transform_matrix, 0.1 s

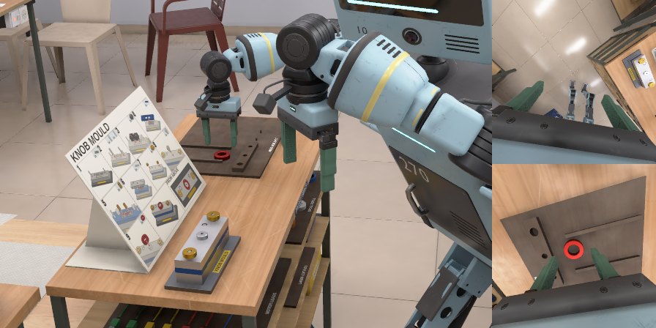R 306 -648 58, 0 1 -100, 75 -66 0, 62. L 508 200 365, 0 0 -100, 0 -100 0, 110. Base. Camera 1074 1230 920, -37 -83 -42, -90 43 -5
right matrix: 0.659 0.753 0.004 0.306 0.752 -0.659 0.007 -0.648 0.007 -0.002 -1.000 0.058; gripper: 0.062
left matrix: 1.000 0.002 0.005 0.508 0.002 -1.000 -0.003 0.200 0.005 0.003 -1.000 0.365; gripper: 0.110
base: 0.000 0.000 0.000

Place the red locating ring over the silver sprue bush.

right matrix: 0.659 0.752 0.004 0.306 0.752 -0.659 0.005 -0.647 0.007 -0.001 -1.000 0.056
